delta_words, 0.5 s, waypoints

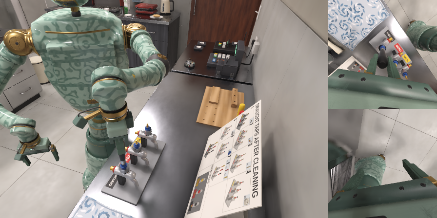R -539 738 547, 0 100 0, -97 0 -24, 110. L -120 439 381, 0 100 -1, -30 1 95, 26. Base. Camera 1561, 1 61 79, 100 -2 0

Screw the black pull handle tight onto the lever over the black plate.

R right 0 L right 1 down 2 cw 69 close 10 B500500500
